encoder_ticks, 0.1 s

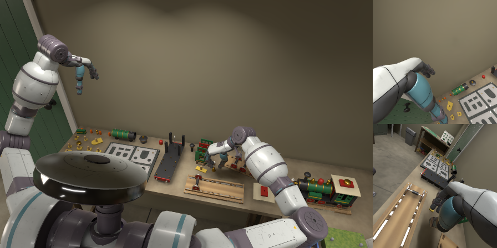R joints 85 58 -55 101 100 -75 -47, 688 -257 97, 0 -3 -100, 14 99 -3, 22, tips 21 37 153, 34 79 155, 9 79 154. L joints 105 52 -30 99 64 -109 27, 728 393 475, 0 0 -100, -100 0 0, 119, tips 22 14 152, 33 -129 154, 9 -130 154. Torso joints 440. Base. Camera -211 -284 1115, 75 15 -64, 21 -98 1
3013,2703,1422,3193,3181,1200,1513,22,21,37,153,34,79,155,9,79,154,3240,2642,1704,3174,2774,806,2356,119,22,14,152,33,-129,154,9,-130,154,440,0,0,2048

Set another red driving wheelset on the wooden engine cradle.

2995,2701,1460,3087,3229,1220,1441,22,21,37,153,34,79,155,9,79,154,3241,2642,1704,3174,2774,806,2356,119,22,14,152,33,-130,154,9,-130,154,440,0,0,2048
